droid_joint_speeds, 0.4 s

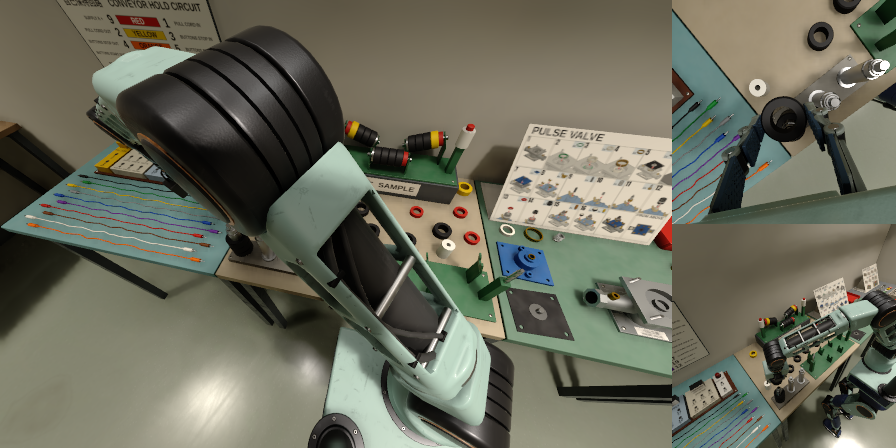R joints -74 36 -10 76 -9 68 93, 315 502 203, 22 -10 -97, -41 -91 0, 58. Torso joints 380. Base. Camera -7 150 657, 58 13 -80, 21 -98 0

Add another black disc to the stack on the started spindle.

[-0.11, 0.07, 0.02, 0.06, 0.00, -0.09, 0.15, 0.65, 0.000, 0.000, 0.000, 0.000]
